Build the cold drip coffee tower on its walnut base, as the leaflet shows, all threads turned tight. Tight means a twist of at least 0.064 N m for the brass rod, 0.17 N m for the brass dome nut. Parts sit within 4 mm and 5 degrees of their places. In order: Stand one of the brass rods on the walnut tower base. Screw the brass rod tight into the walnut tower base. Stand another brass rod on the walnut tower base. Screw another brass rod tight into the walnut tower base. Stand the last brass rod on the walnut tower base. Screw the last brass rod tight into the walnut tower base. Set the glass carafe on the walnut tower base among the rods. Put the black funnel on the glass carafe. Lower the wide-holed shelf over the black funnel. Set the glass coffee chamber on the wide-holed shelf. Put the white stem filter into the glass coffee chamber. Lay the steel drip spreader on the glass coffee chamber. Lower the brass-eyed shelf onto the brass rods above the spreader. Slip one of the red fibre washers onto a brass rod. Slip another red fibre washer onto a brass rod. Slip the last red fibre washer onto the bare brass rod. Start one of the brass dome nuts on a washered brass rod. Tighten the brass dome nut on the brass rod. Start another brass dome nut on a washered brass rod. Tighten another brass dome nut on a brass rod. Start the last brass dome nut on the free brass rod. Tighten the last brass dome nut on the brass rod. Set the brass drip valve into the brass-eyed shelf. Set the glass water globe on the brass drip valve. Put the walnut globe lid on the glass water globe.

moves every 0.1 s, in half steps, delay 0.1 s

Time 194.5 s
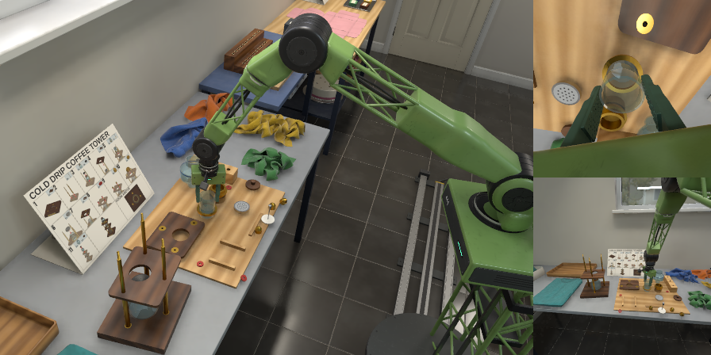C539 R479780558500600500402500482055e541620542

R497414488
R490408471500498498500
R483414453500496498500
R479422434500494500500
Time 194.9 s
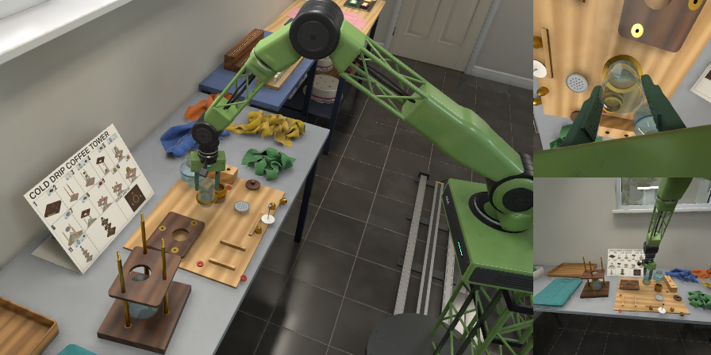C539 R478763555500600500402500481055e546607538

R476422424500492500500
R472424414500492500500
R467424407500490500500
R467420405500490500500
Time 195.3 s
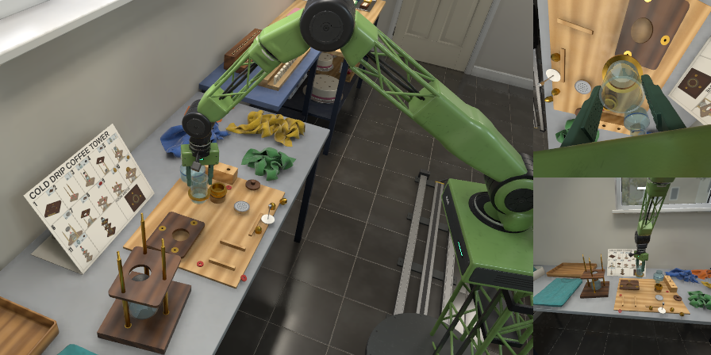C539 R473746539501600500403501476055e549597526

R467420405498490500500
R469422405498492500500
R469422405500492500500
R469420405500490500500
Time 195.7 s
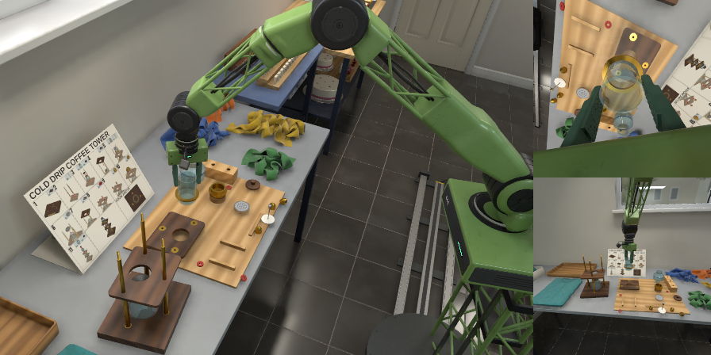C539 R466729518501600500405501469055e553589512

R467422405500490500500
R467422405500492500500
R467422403500492502500
R467422405498490502500
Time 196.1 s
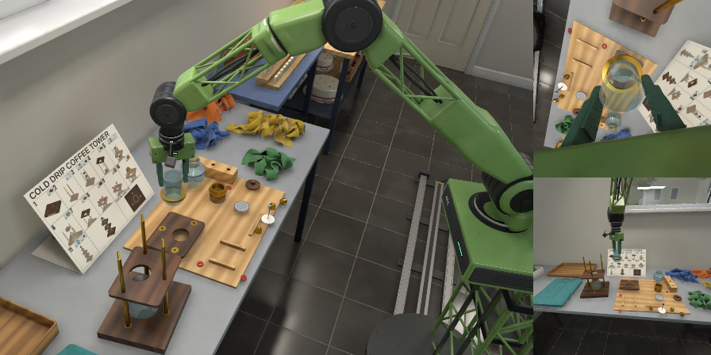C539 R460714500501600501407501463055e555585499

R469422405498490500500
R469422405500490500500
R469424405500490500500
R469430407500492500500
